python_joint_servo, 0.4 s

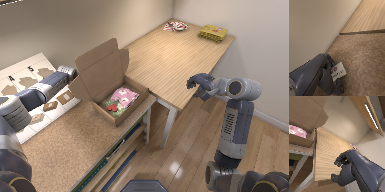R joints 26 24 -11 110 31 -87 -23, 520 -225 955, 23 9 -97, 91 34 24, 30, tips 14 24 124, 21 69 125, 4 69 126, -13 70 121, -28 72 109. L joints 36 72 -97 36 71 -35 28, 705 365 797, 2 -7 -100, -96 -27 0, 25, tips 17 -19 107, 17 -75 108, 6 -44 69, -10 -40 62, -21 -39 56. Torso joints 571. Base. Head 0 51. Camera 110 1 1427, 63 0 -78, 0 -100 0
right.servo_j([0.457, 0.414, -0.200, 1.919, 0.542, -1.516, -0.397])
right.gripper.move(0.030)
right.move_thumb(0.014, 0.024, 0.124)
right.move_index(0.021, 0.069, 0.125)
right.move_middle(0.004, 0.069, 0.126)
right.move_ring(-0.013, 0.070, 0.121)
right.move_little(-0.028, 0.072, 0.109)
left.servo_j([0.622, 1.251, -1.695, 0.623, 1.245, -0.611, 0.486])
left.gripper.move(0.025)
left.move_thumb(0.017, -0.019, 0.107)
left.move_index(0.017, -0.075, 0.108)
left.move_middle(0.006, -0.044, 0.069)
left.move_ring(-0.010, -0.040, 0.062)
left.move_little(-0.021, -0.039, 0.056)
torso.move(0.571)
base.move(0.000, 0.000, 0.000)
head.move(-0.001, 0.891)

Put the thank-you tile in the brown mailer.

right.move_thumb(0.015, 0.024, 0.124)
right.move_middle(0.004, 0.069, 0.125)
right.move_little(-0.027, 0.072, 0.109)
left.servo_j([0.631, 1.262, -1.695, 0.643, 1.238, -0.623, 0.498])
left.gripper.move(0.010)
left.move_thumb(0.017, -0.026, 0.105)
left.move_index(0.017, -0.068, 0.106)
left.move_middle(0.006, -0.044, 0.065)
left.move_ring(-0.010, -0.040, 0.058)
left.move_little(-0.021, -0.039, 0.053)
head.move(-0.001, 0.888)
